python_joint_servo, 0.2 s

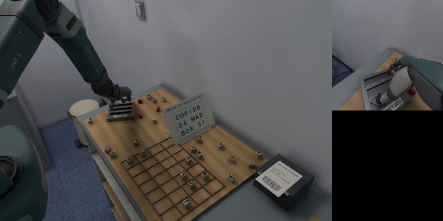R joints -38 52 106 -21 39, 517 401 63, -7 42 -90, 99 14 -1, 58, tips 15 -3 124, 15 97 125, 6 43 74. Torso joints 717. Base. Camera 207 -482 655, 43 69 -58, 82 -57 -6
arm.servo_j([-0.666, 0.906, 1.847, -0.369, 0.674])
arm.gripper.move(0.058)
arm.move_thumb(0.015, -0.003, 0.124)
arm.move_index(0.015, 0.097, 0.125)
arm.move_middle(0.006, 0.043, 0.074)
torso.move(0.717)
base.move(0.000, 0.000, 0.000)

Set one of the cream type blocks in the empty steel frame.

arm.servo_j([-0.651, 0.904, 1.812, -0.323, 0.660])
arm.gripper.move(0.043)
arm.move_thumb(0.015, 0.009, 0.124)
arm.move_index(0.015, 0.086, 0.125)
arm.move_middle(0.006, 0.044, 0.074)
